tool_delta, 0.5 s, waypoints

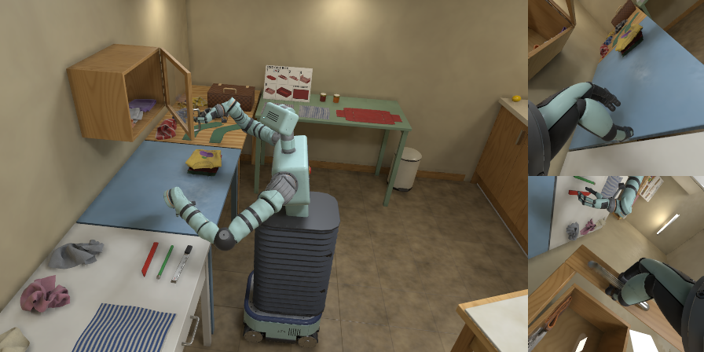R -309 773 1715, -98 17 7, -7 0 -100, 0, tips 11 41 101, 18 38 104, 3 37 102. L -355 1086 1383, -4 99 13, 32 14 -94, 42, tips 12 -12 104, 18 -67 105, 4 -67 105. Base. Camera 1227, 3 54 84, 100 -5 0

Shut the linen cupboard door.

R490535552507500501500t506527482i497479487m502494497 L500501500500500500501t500500500i500499500m500500500 B500500500
